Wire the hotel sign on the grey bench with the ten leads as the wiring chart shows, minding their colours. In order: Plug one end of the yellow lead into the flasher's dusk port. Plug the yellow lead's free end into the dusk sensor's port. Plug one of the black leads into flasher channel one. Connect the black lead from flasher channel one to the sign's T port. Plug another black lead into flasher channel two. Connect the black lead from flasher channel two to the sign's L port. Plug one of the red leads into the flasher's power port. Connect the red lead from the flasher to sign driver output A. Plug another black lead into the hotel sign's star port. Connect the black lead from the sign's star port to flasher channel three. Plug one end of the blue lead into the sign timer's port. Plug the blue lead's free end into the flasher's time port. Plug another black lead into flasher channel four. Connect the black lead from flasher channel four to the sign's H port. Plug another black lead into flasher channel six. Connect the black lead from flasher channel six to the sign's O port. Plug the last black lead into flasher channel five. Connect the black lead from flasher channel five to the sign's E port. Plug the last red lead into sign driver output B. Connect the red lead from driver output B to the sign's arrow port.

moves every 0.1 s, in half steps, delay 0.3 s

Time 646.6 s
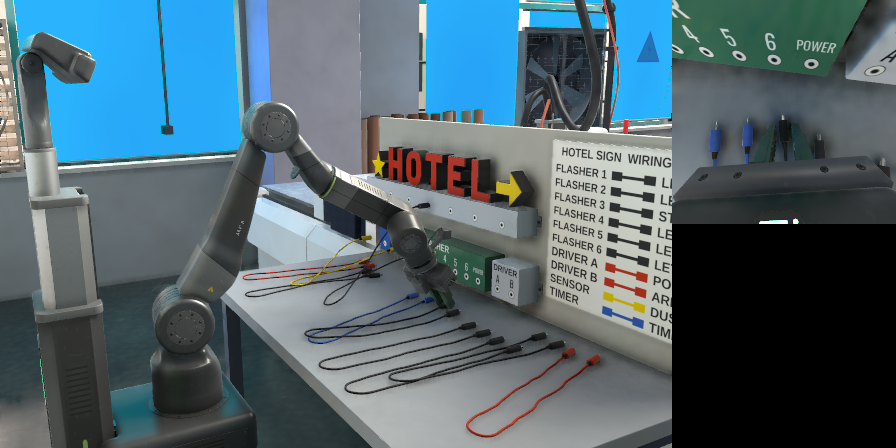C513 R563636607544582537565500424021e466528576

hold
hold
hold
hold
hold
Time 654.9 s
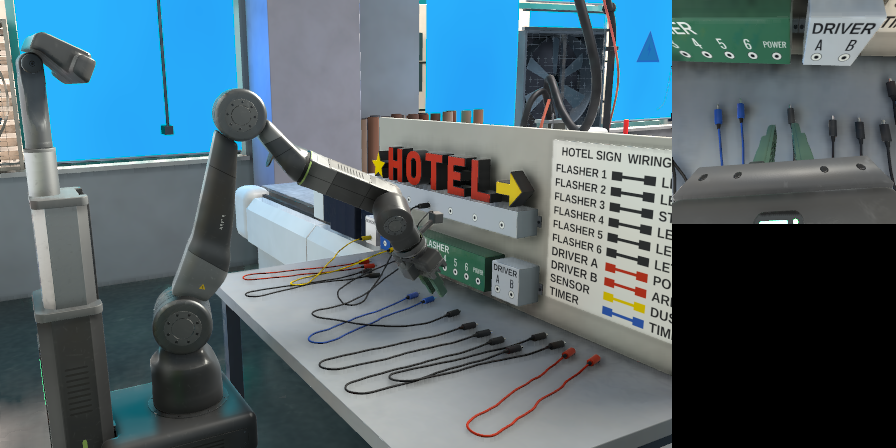C513 R556624590547582534558501418021e453521568

hold
hold
hold
R504508505
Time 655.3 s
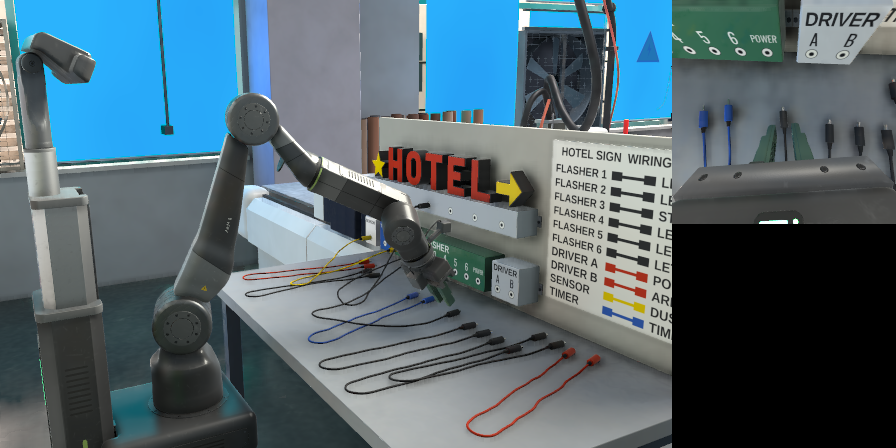C513 R559628589546582534558500419021e458523568

R510520511
R516528514
R516532514
R512526512
R508514507
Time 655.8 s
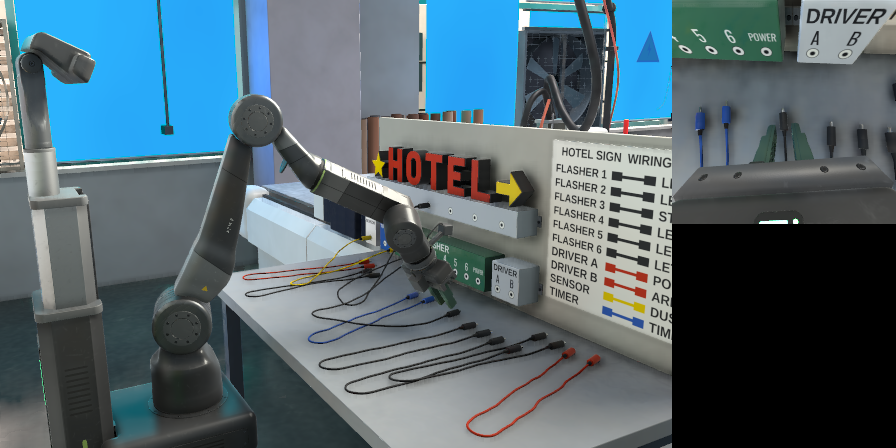C513 R561630590546582534558500419021e460524569

R504504503
hold
hold
R497498499500500500479
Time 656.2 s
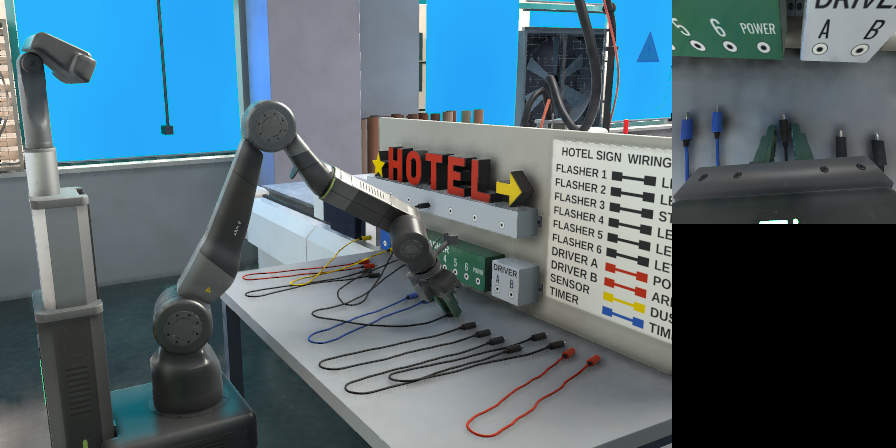C513 R564636593546582533558500419021e466527571

hold
hold
hold
hold
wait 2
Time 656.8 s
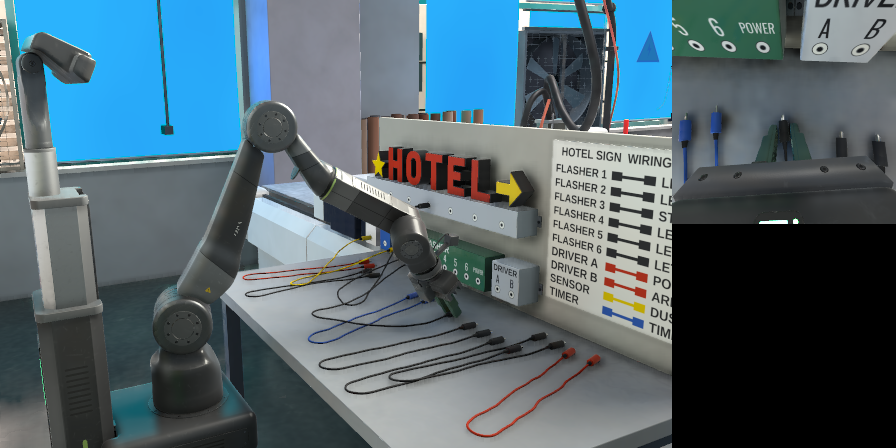C513 R564636593546582533558500419013e466527571

hold
R496490500
R495478498
R493458499
R495440503500502500500
R495424509500504500500
R497414517500506500500
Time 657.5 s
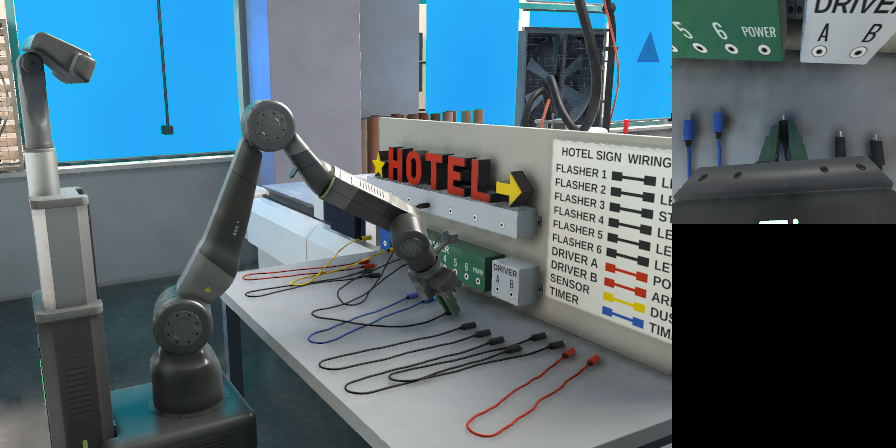C513 R564634593546582534558500419012e464526571

R501406524500508500500
R504404531500510500500
R506404535500510500500
R506406535500510500500
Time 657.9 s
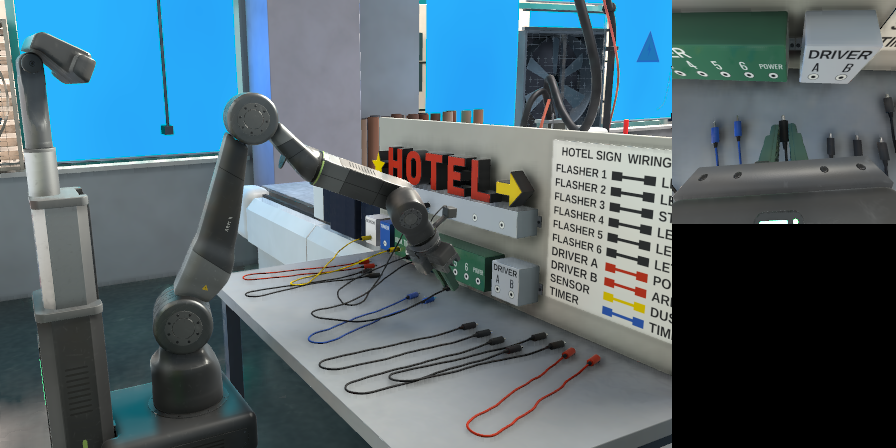C513 R563618595547582532556500417012e455522570

R510416533499510498500
R513430531499508498500
R515448526502506499500
R515466522
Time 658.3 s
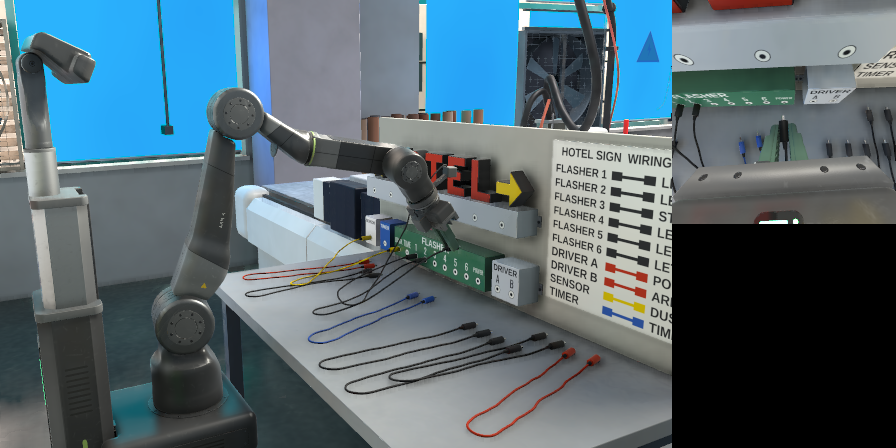C513 R565597602549582528549500413012e448520571

R513484514500502500500
R510496506
R504500503
hold
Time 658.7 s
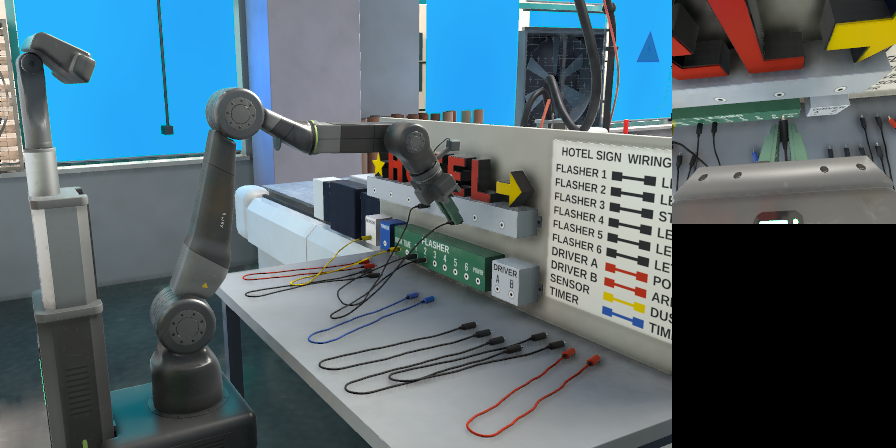C513 R568585608551582526545500411012e449521573

R498498501
hold
hold
hold
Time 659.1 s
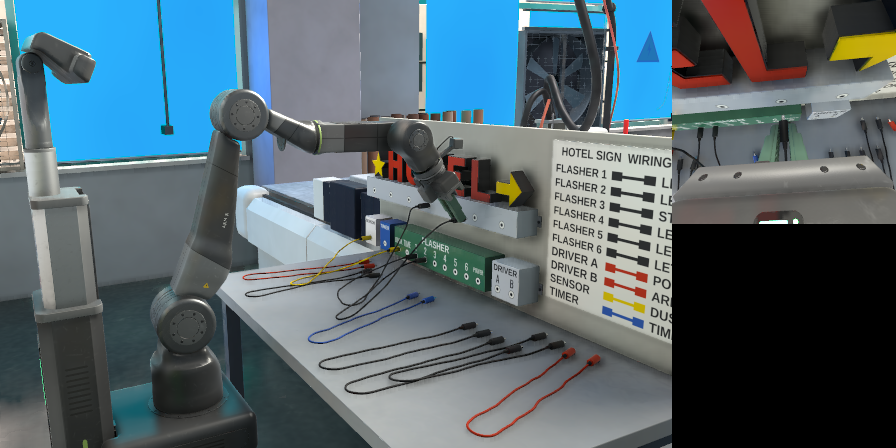C513 R570585609551582525544500410012e451521574

R503500501
R509500505
R515500508
R518500509
R521498510
R521498510501500497500
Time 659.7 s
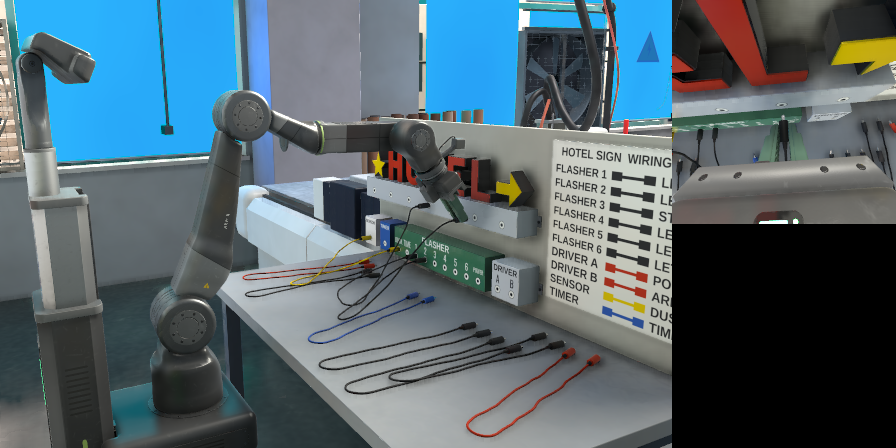C513 R571585610551582525544500410012e452522574

R519498511
R521498510
R521498510503500496500
R520498508
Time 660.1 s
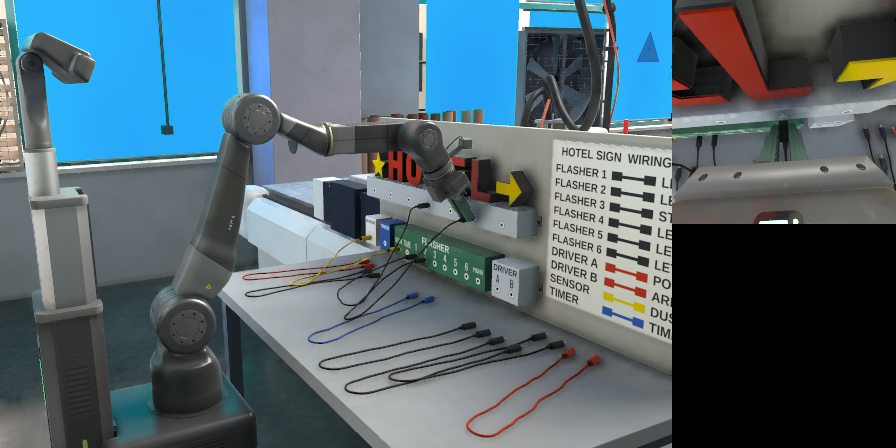C513 R576586612551582525545500410012e456523576

R520498508
hold
hold
R508498503502500495500
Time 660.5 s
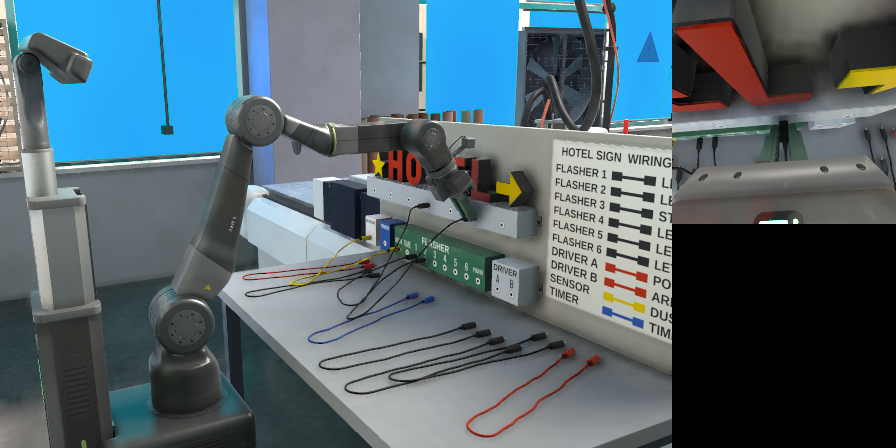C513 R577585613550583525544500410012e459525577

R499498498501500497510
R496498497501500497509
hold
hold
hold
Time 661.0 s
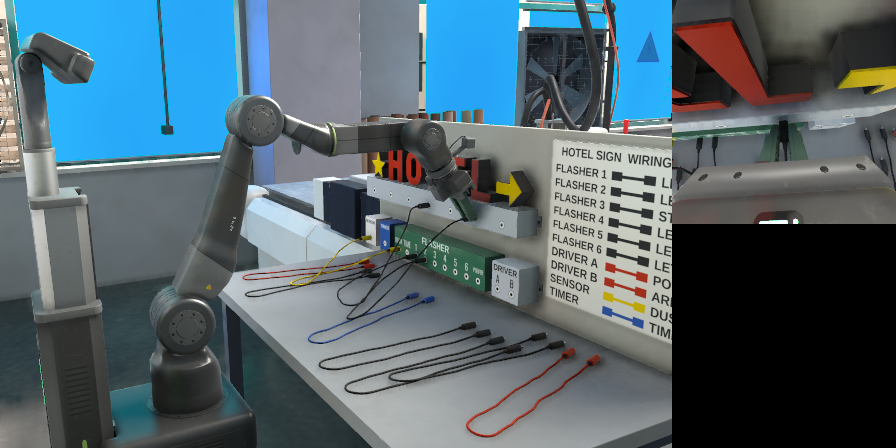C513 R577585613550583525544500410012e458524577

hold
hold
hold
R491492495
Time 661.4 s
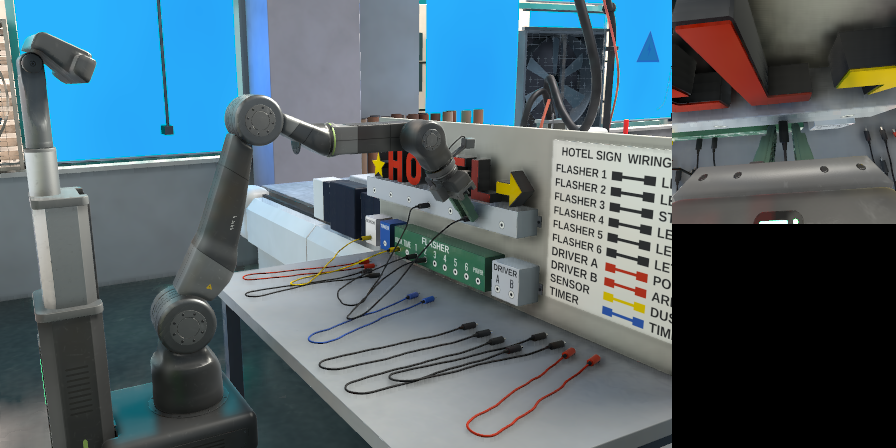C513 R577585613551582526544500410021e457524577

R480484492
R466474490
R454468492
R439472503500502500500
R428478517
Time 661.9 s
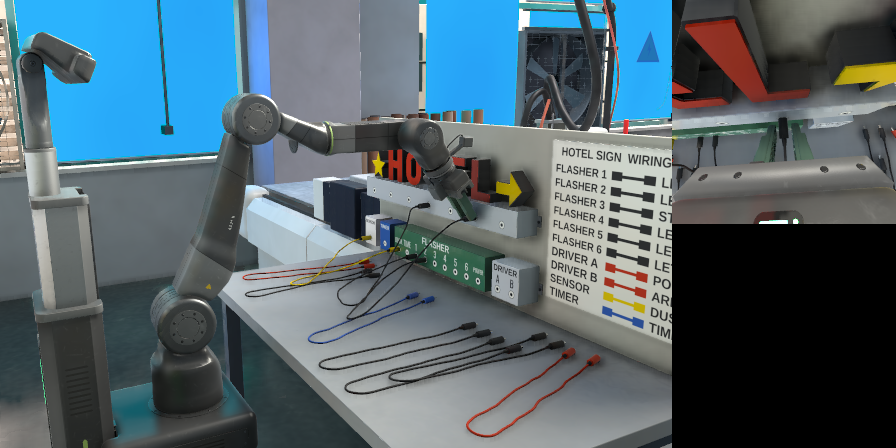C513 R575584612551582526544500410021e455523576

R425494539500504500500
R426508559500506500500
R429520573500506500500
R431524578500504500500
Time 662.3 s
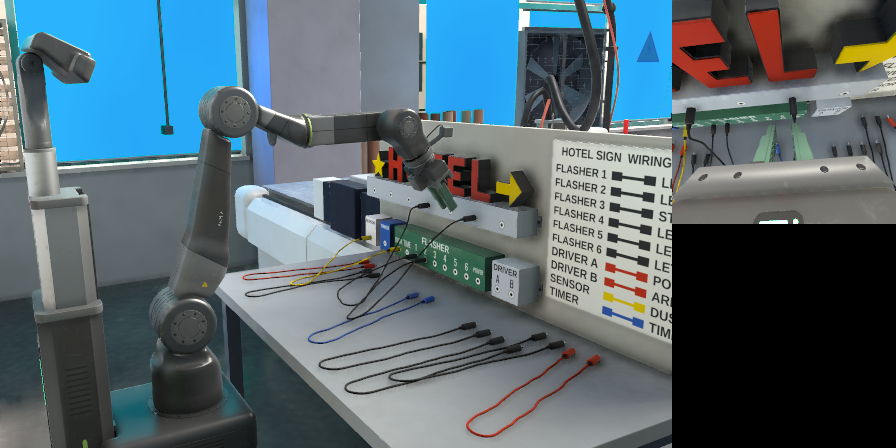C513 R562578612552582525544500410021e444519572

R434526579500504500500
R434526579500506500500
R432528580501506502500
R434528579501504502500
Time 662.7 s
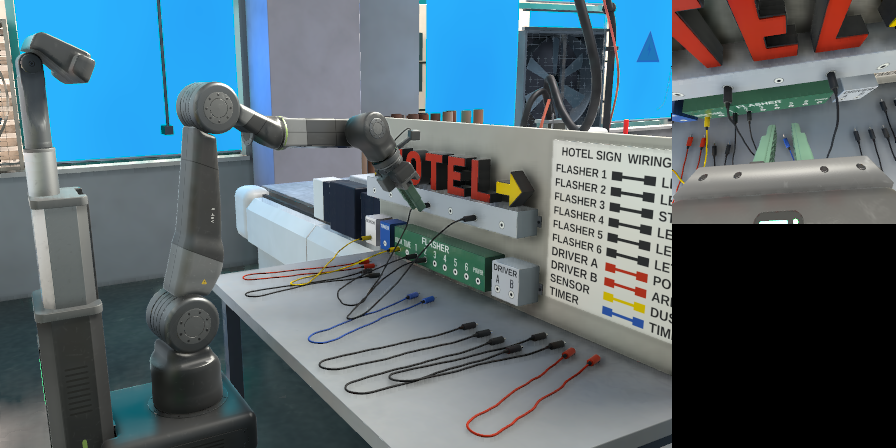C513 R547582628553582523540500408021e435517573

R439532579500504500500
R446538580500504500500
R453544581501504502500
R458548583503506501500
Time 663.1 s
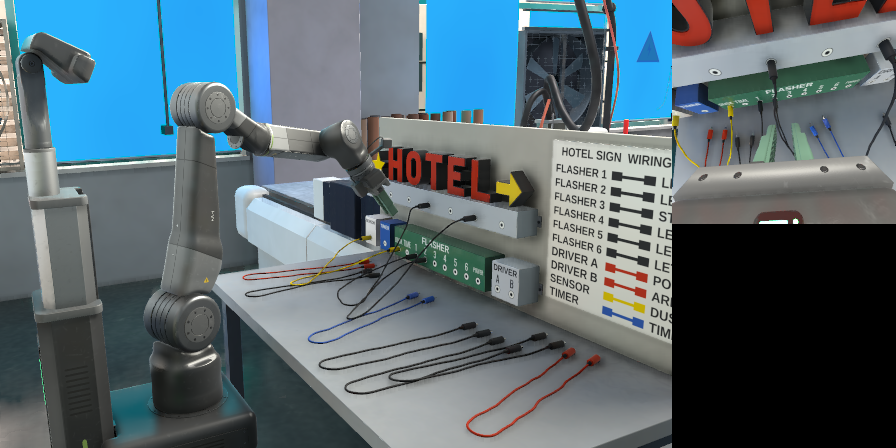C513 R532588645554582520536500407021e432518576

R463552583502506499500
R467556583500504500500
R473558580500504500500
R477560576502504499500
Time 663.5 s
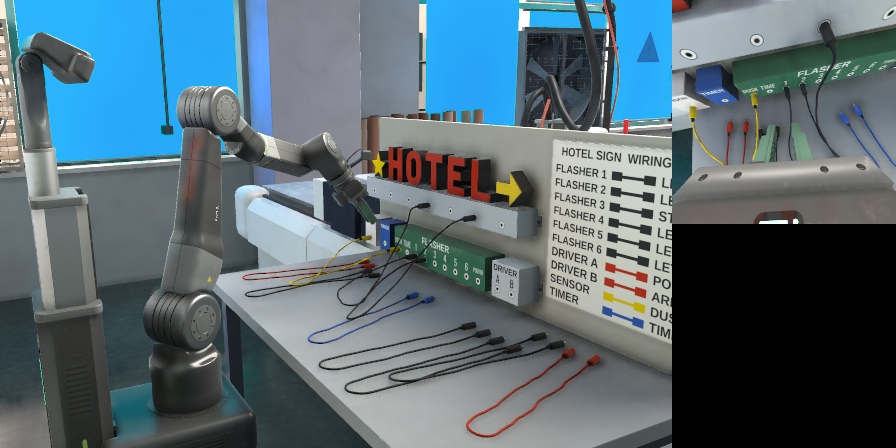C513 R521598664554582518532500405021e434520587

R484564563503504501500
R493564548
R503560530500502500500
R510550515
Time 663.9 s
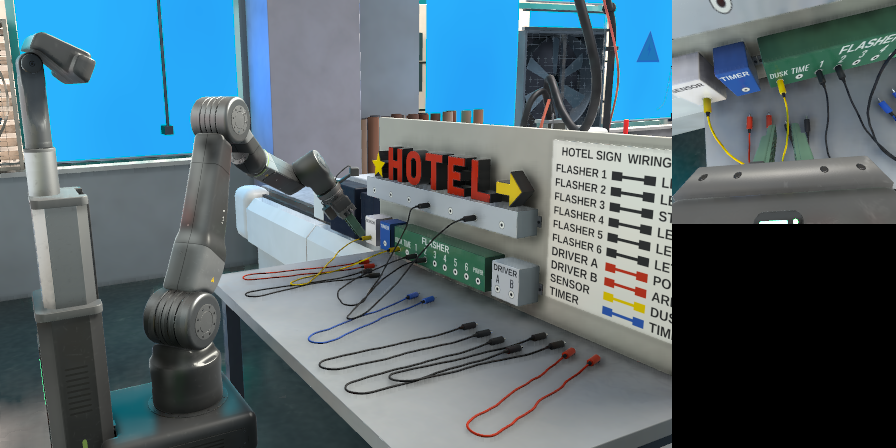C513 R515611682555582516528500404021e437526603

R510534506
R506520499
R502508499
R501502497
